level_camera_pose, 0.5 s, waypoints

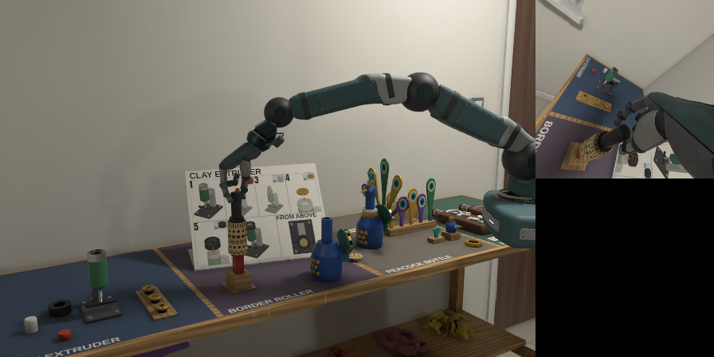R -86 283 1233, 0 100 0, -100 0 -5, 7, tips -2 31 125, 31 62 125, 7 45 69. Base. Camera 1328, 0 19 98, 100 2 0
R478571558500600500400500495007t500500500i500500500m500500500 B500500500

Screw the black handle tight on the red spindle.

R478571558500600500400500494000t515512499i492487496m500500499
